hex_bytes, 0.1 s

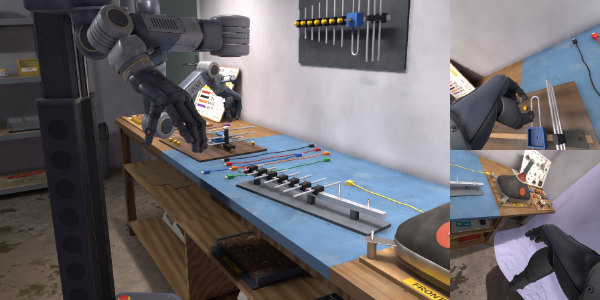R -102 188 822, 0 100 0, 91 0 -42, 96, tips 15 -12 123, 21 106 124, 4 106 125, -13 107 122, -28 104 102. L 24 321 1802, 3 100 3, -66 4 -75, 14, tips 16 -26 125, 15 -68 125, 6 -43 74, -10 -40 66, -22 -39 59. Base. Camera 452, -1 24 97, 100 4 0

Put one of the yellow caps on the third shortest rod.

80080080080080080000080080080080080080080080080080080080080080080070A74280F7F77FC739D8E800800800800800800800800800800800800800800800800800800
